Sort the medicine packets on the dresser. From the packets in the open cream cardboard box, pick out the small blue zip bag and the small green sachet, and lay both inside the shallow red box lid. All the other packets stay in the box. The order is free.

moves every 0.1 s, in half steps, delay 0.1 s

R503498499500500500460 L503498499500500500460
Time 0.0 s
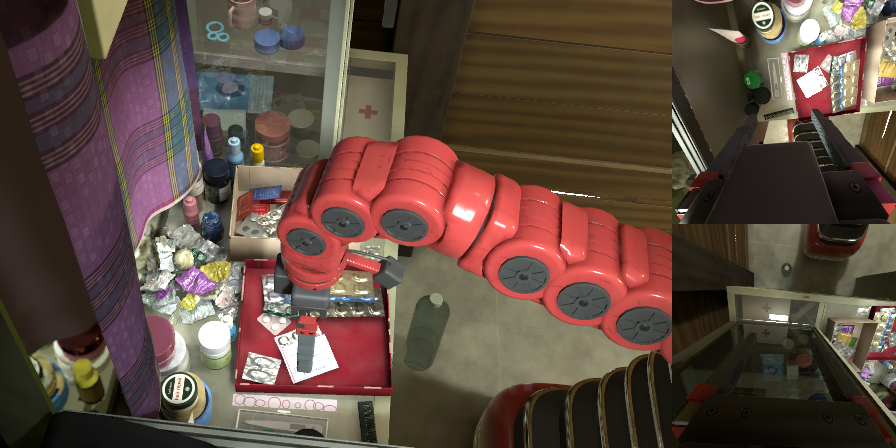C553 R537710516500600500490500400080e586645510 L507720374500600500509500600080e555649359

R505516474491500500460 L502498490500498500460
R506542434474500499460 L503498475500496500460
R510568397459500499460 L504498462500492500460
R510580374450500499500 L504498453500492500466
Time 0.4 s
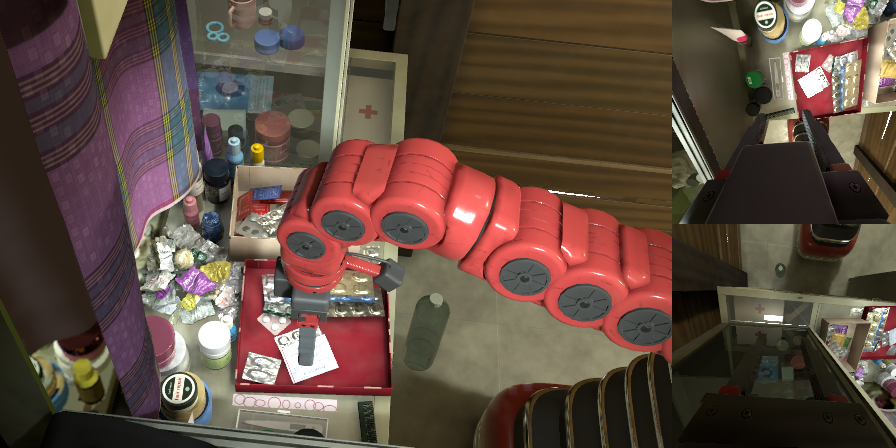C553 R537713511500600492490492401043e587647510 L507720372500600500508500600047e555649359

R510582368450500499500e503584499 L504498453500490500500
R507580366448500498500e497584497 L505498452500490500500
R504578367450502499500e497586492 L505498452500490500500e500498471
R502578367450504499500e496592485 L506498454500492500500
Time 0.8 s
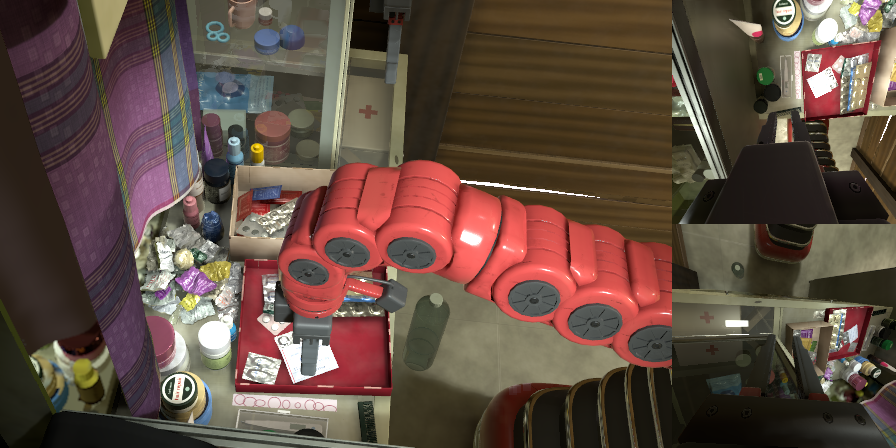C553 R538727490501594465490465407025e587661510 L508720364500600500503500600021e556649354

R496572370453508501500e500592476 L504496462500494500500
R492568375457512502500e501598470 L505498476500496500500
R489556387465512504500e500606452
R485542409474514503500e501608432
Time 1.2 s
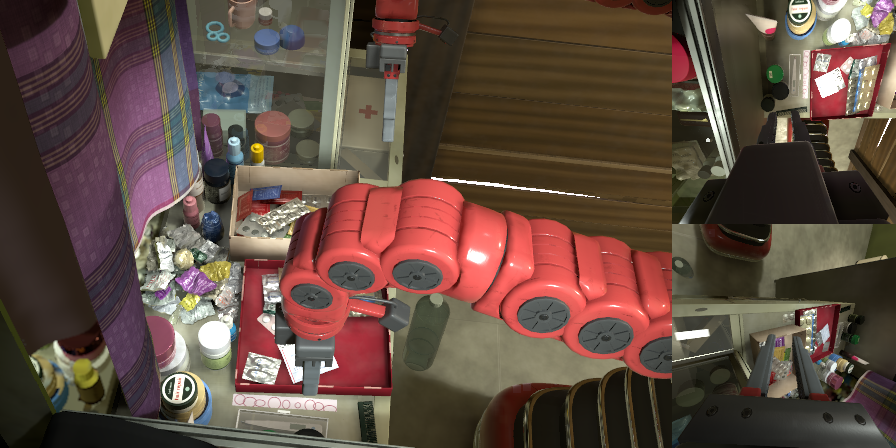C553 R538739469500582442486443419025e587675507 L508720359500600500499500600021e557649350

R484530431481514502500e499594427
R486524445487516500500e496576428
R486524449487516500500e498562437
R481522450488518501500e500552434
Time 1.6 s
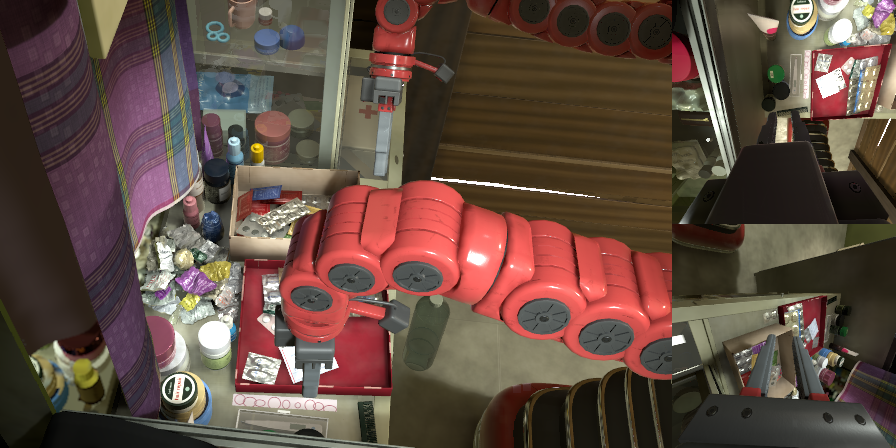C553 R535745457494575434481434427025e588691496 L508720358500600500499500600021e557649349

R466516449490528502500e495550416
R452510451493540501500e492546397
R442504464497548501500e493542391
R439500479503552499500e493534400
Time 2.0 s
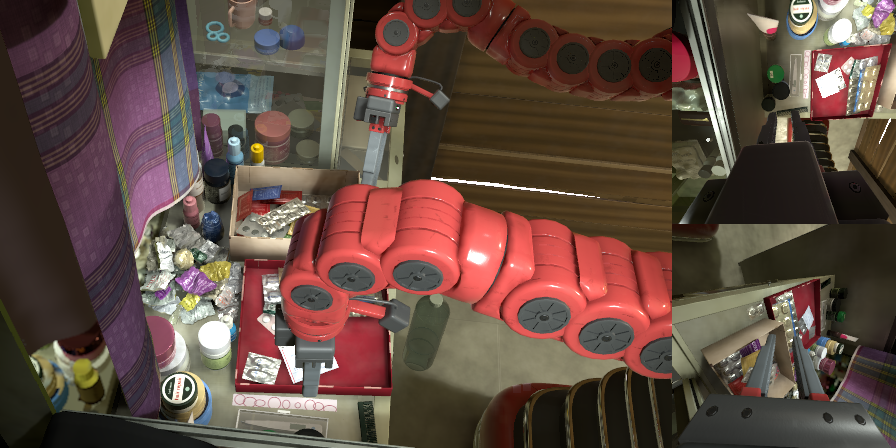C553 R529748450483571431470430435025e587699483 L508720358500600500499500600021e557649350

R441498495507552499500
R444496507510552498500
R447492515510552498500
R454492518510552498500
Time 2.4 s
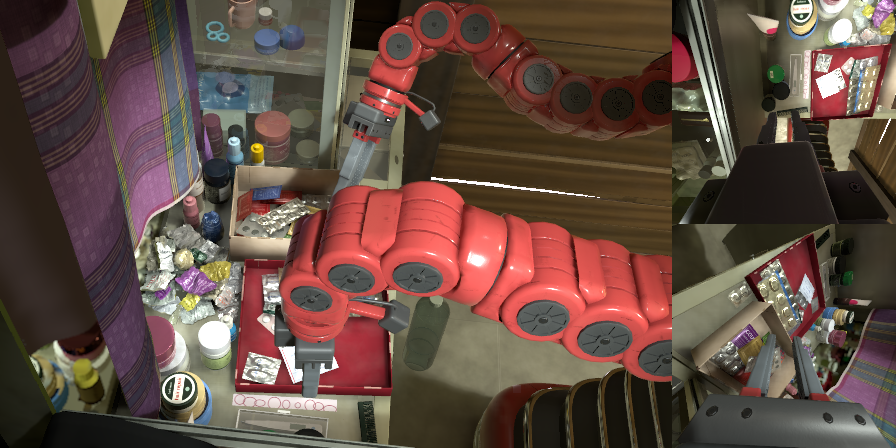C553 R519748448466573441452432444025e587703468 L508720358500600500499500600021e557649350

R456492524508552497500
R460490525509552495500
R463488532509552495500 L504498502
R468486536509552495500
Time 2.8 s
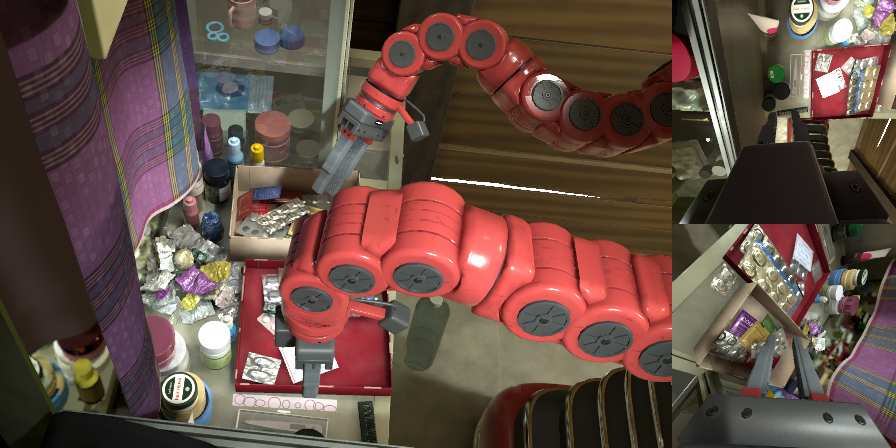C553 R512748452453577456435436458025e587703459 L508720358500600500499500600021e557649349

R472486538509552495500
R475486539509552495500
R479484541509552495500
R482482543508552497500
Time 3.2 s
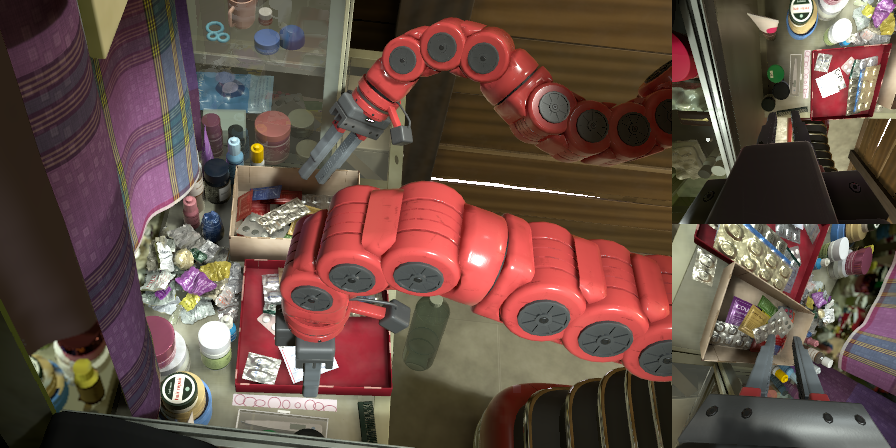C553 R508746458446580474424440476025e587701452 L508720358500600500499500600021e557649350

R488482541508552497500
R490482541510552498500
R491482542509552500500
R495484540507548499500
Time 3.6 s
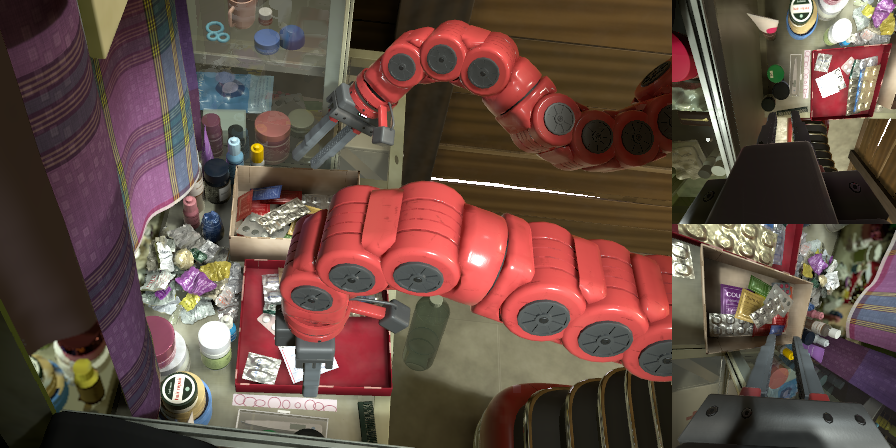C553 R505744465443582494418443496025e587700446 L508720358500600500499500600021e557649350

R498488528504534500500
R500490515
R500494504
Re493520510
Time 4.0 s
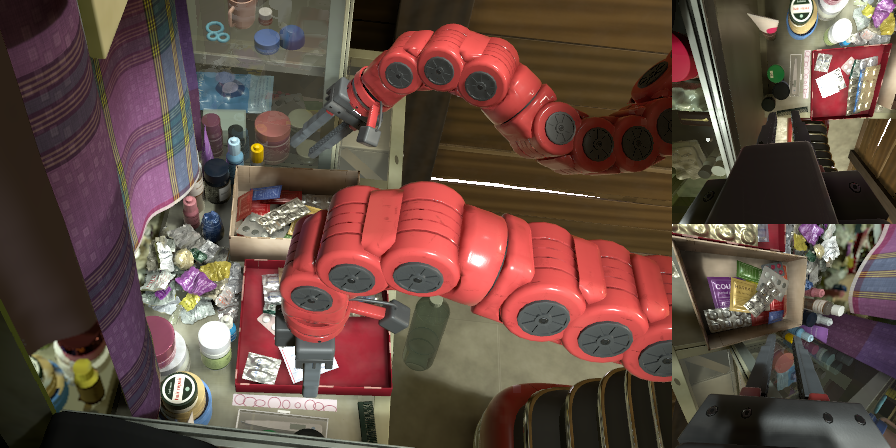C553 R505742469443582506418443510025e586700443 L508720358500600500499500600021e557649350

hold
hold
hold
hold
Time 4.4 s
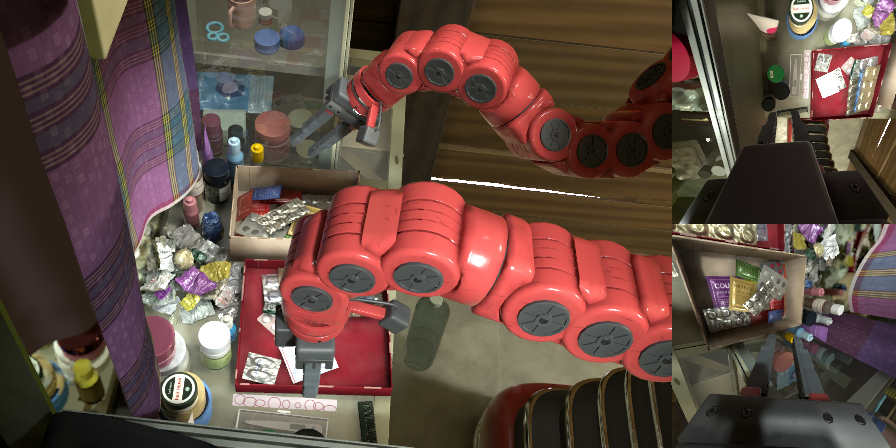C553 R504742469443582507419443510025e586702443 L508720358500600500499500600021e557649350

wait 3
R504496502 L506494501
R505496503
hold
hold
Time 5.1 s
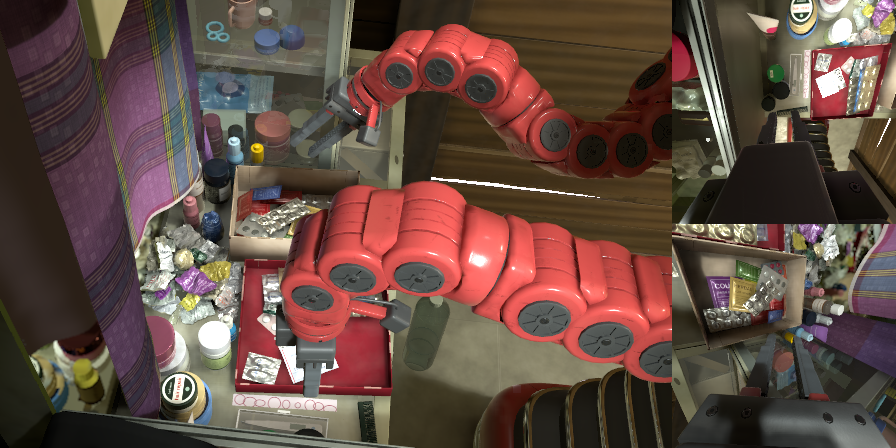C553 R504742469443582507419443510025e586702443 L508720358500600500499500600021e557649349

hold
Re497500505 Le494498504
R502504501e497506505 L502504501e497502501
R503516499e498520504 L502516501e497516501
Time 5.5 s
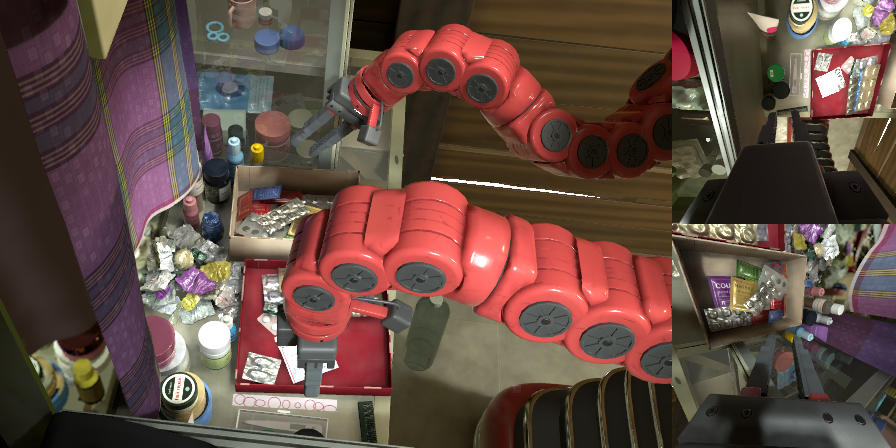C553 R505742469443582507419443510025e586702443 L509720358500600500499500600021e557649349

R504538502e497540503 L504536500e497538503
R502552501e497556503 L504552502e497556503
R502560501e497564505 L503560503e497564503
R502558501e498560504 L502558501e497560503
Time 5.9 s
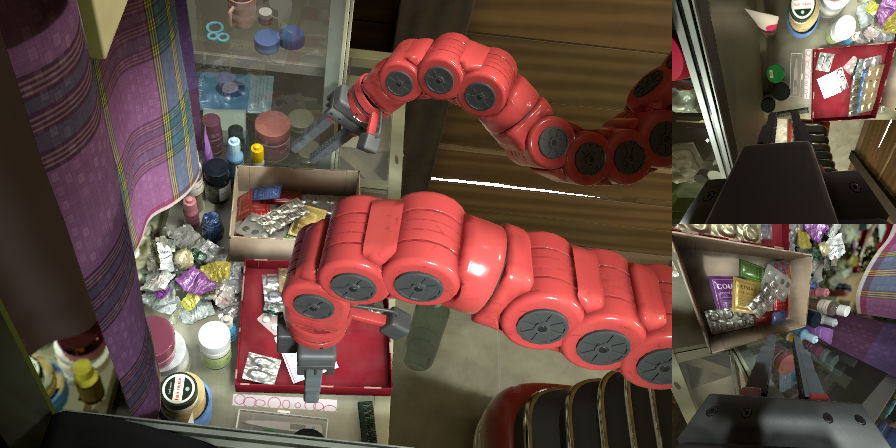C553 R505747469443582507419443510025e586707443 L509725358500600500499500600021e557654349

R502544501e498550504 L502544501e497546501
R502526501 Le495530502
R502508501e497514503 L504508502e497512503
L504500502
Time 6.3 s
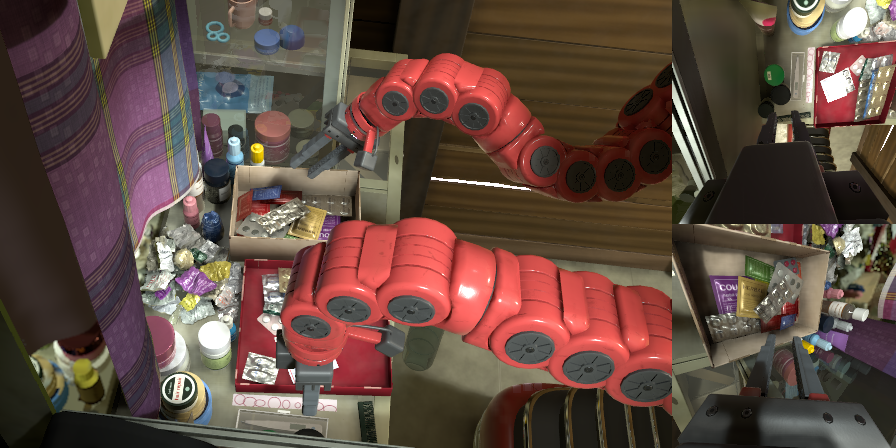C553 R505755469443582507419443510025e586715443 L508733358500600500499500600021e557662349

hold
hold
hold
hold
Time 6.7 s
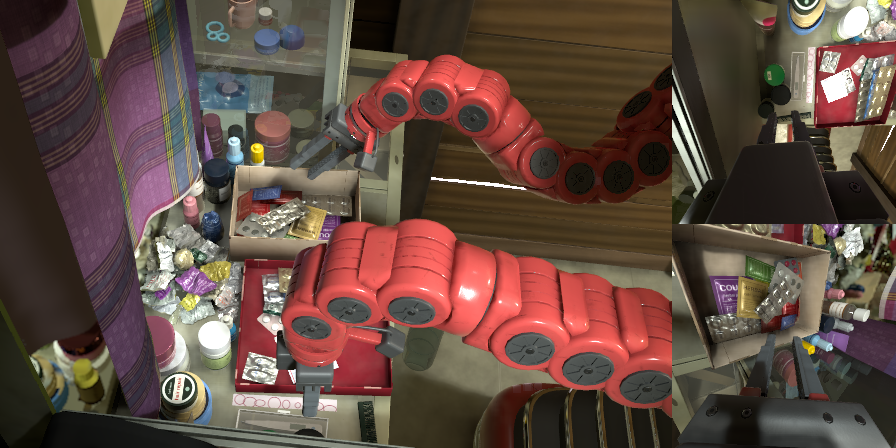C553 R505756469443582507419443510025e586716443 L508733358500600500499500600021e557662349

R489516504
R476534504
R464552507
R462558507500498500500
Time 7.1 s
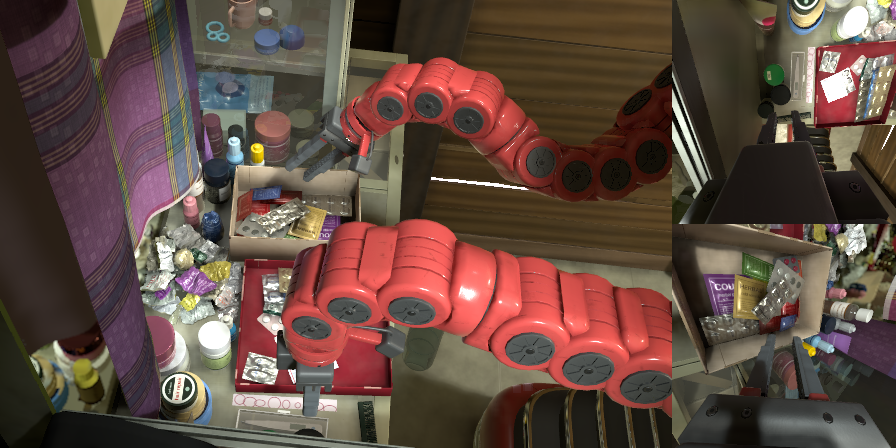C553 R502759469443582507419443510025e585717445 L509733358500600500499500600021e557662349

R464552507
R470544504
R472530503
R477520502
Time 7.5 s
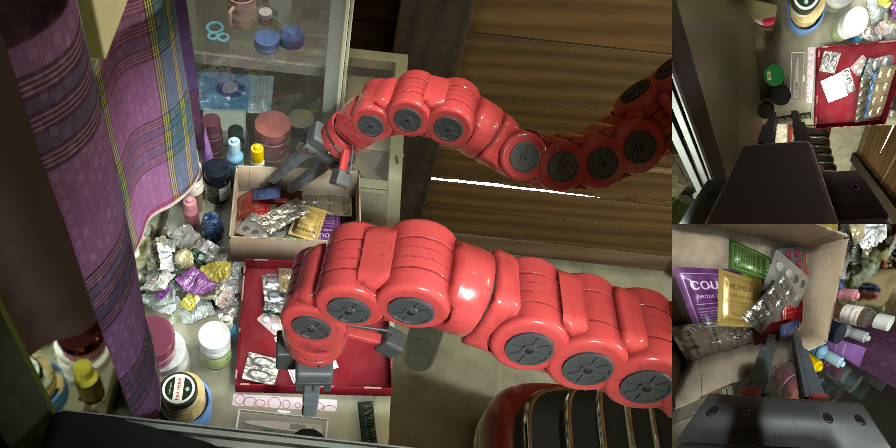C553 R496767470444582507418443509025e582720451 L508733358500600500499500600021e557662349

R483510503
hold
hold
hold
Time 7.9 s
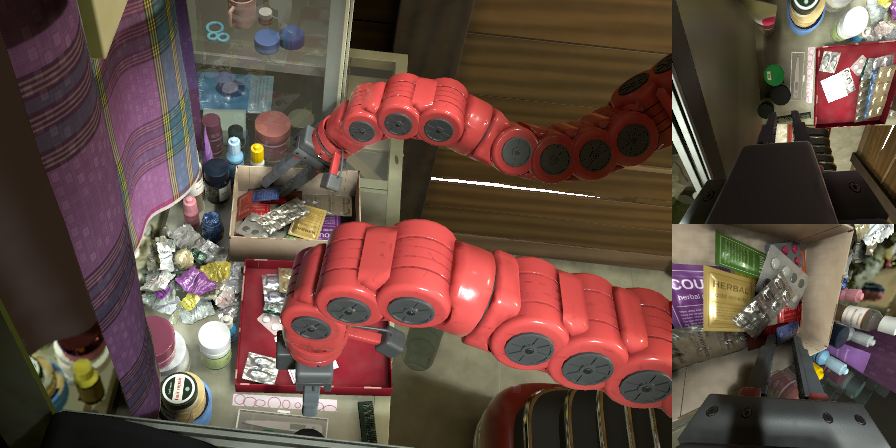C553 R493770470443582507418443509025e580720454 L508733358500600500499500600021e557662349

hold
hold
R502498501500500500497
hold
hold
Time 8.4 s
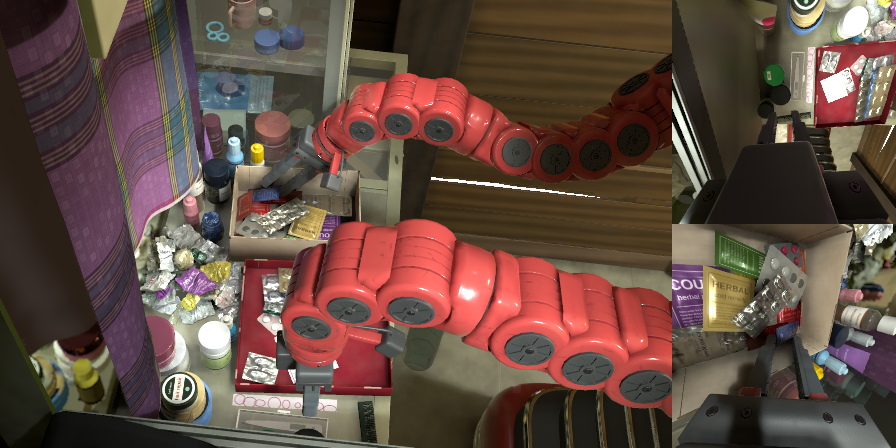C553 R493770470443582507419443509025e580721454 L509733358500600500499500600021e557662349

R502498501500500500497
hold
R502498501500500500497
hold
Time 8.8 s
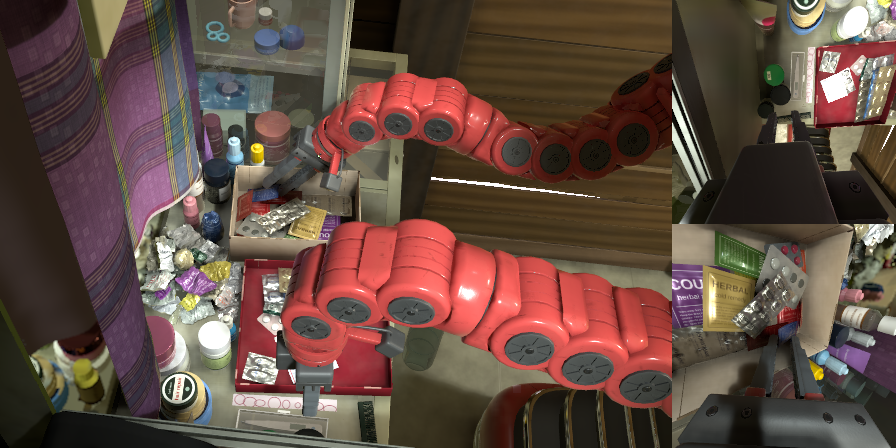C553 R493770470443582507418443509019e580720454 L509733358500600500499500600021e557662349

R503496499500500500497
hold
R503496499499500502497
hold
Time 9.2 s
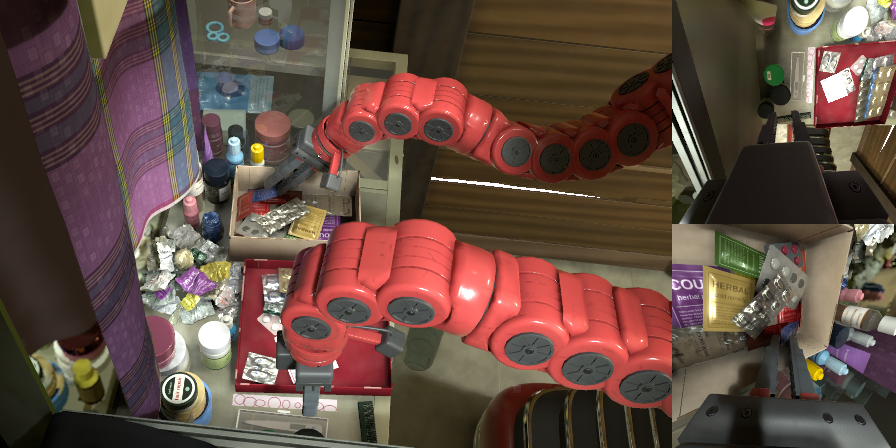C553 R493770470443582507418443509013e580720454 L509733358500600500499500600021e557662349

R502498501500500500497
hold
R502498501500500500497
hold
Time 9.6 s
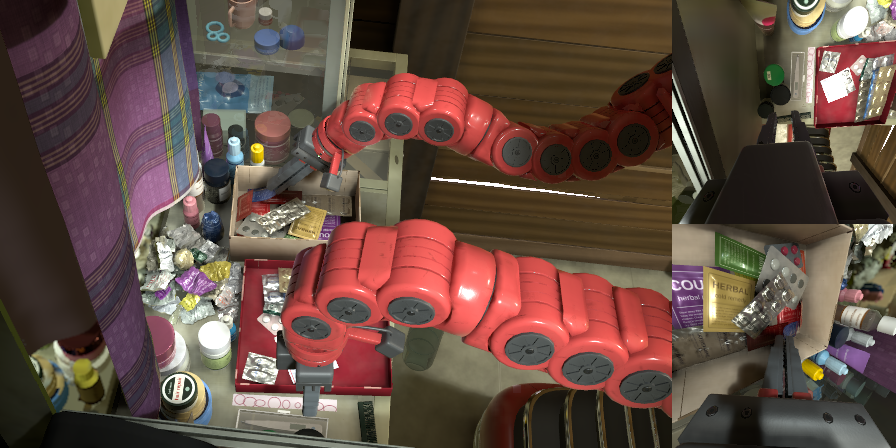C553 R493770470443582507418443509002e580720454 L509733358500600500499500600021e557662349

hold
R502498501500500500509
hold
R504488500
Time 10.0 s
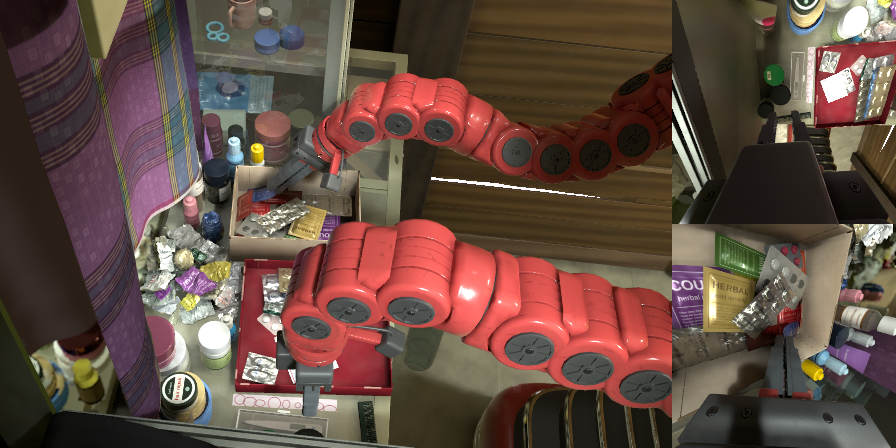C553 R493770470443582507418443509002e580721454 L509733358500600500499500600021e557662349

R508474497
R510450493
R511430490
R512418488
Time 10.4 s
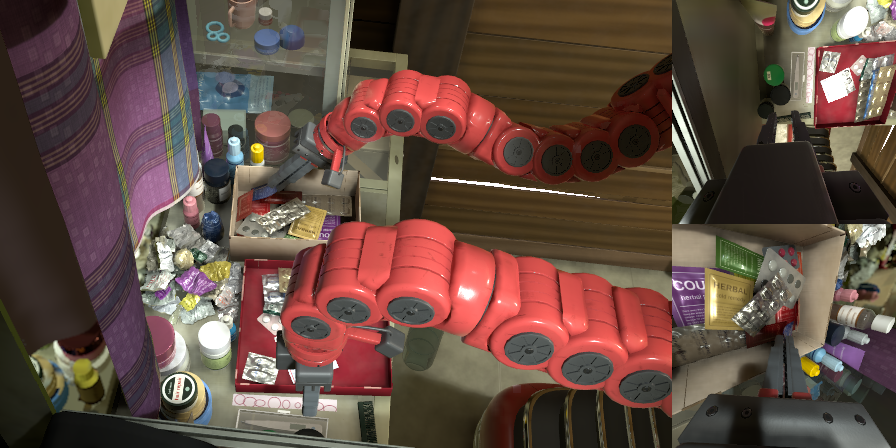C553 R494767470443582507419443509002e581719453 L508733358500600500499500600021e557662349

R513414491
R510428492
R508454493
hold
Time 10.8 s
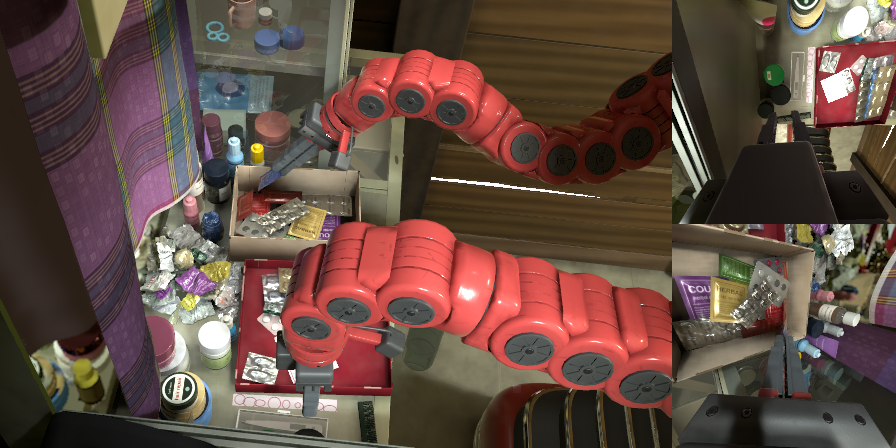C553 R495754468443582506419443509002e580713449 L509733358500600500499500600021e557662349

hold
hold
hold
hold
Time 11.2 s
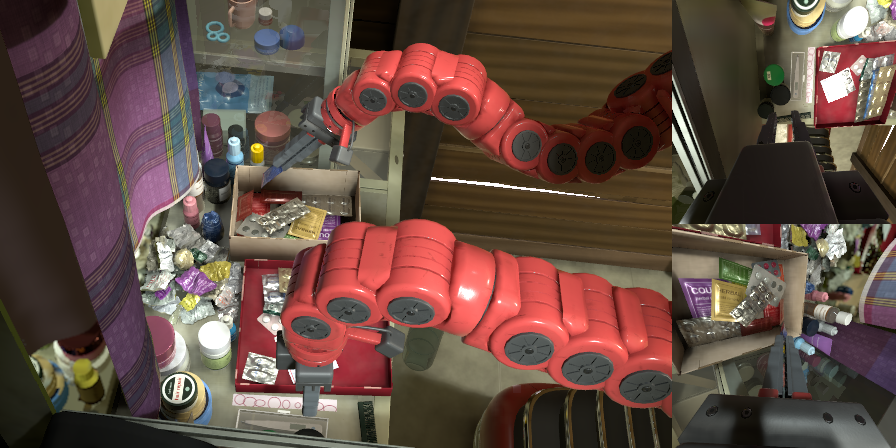C553 R496752468443582507418443509002e579712449 L508733358500600500499500600021e557662349

hold
hold
R504488473500498496500
R508480440498498490500
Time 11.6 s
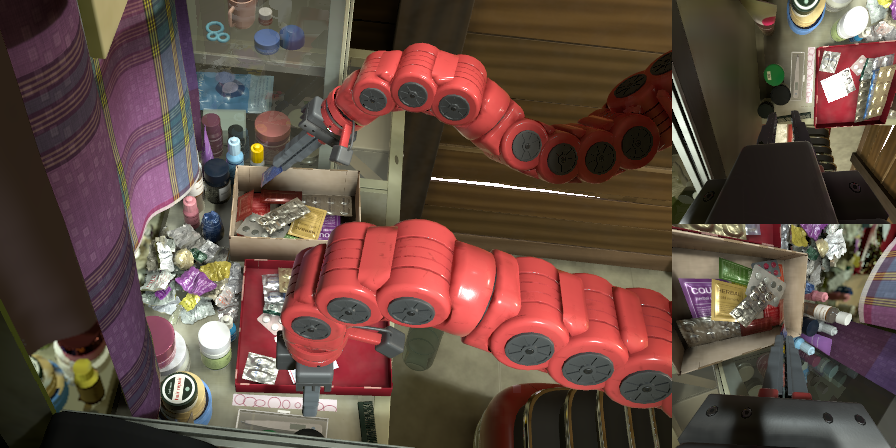C553 R496751468443582507418443509002e579712449 L509733358500600500499500600021e557662349

R516472404498496486500
R526472386496496480500
R539478377495494478500
R551486376496494476500
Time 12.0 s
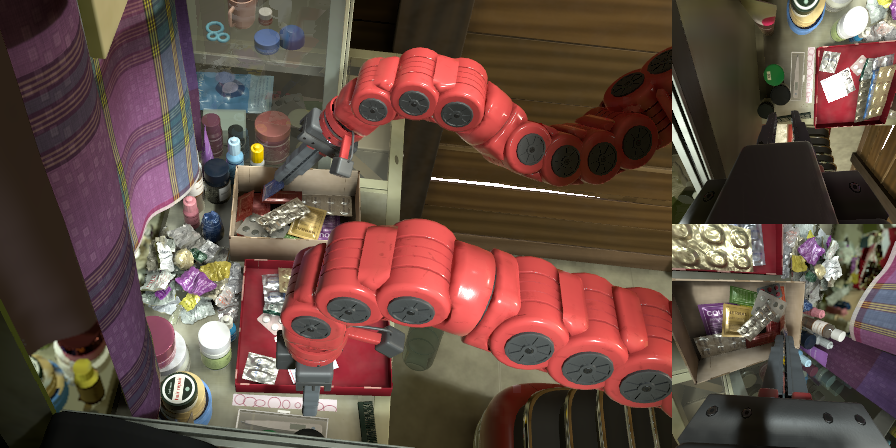C553 R497748455448586505415448508002e578707443 L508733358500600500499500600021e557662349

R557492377496494476500
R560502376496494476500
R557514377496494476500
R554528378496494476500
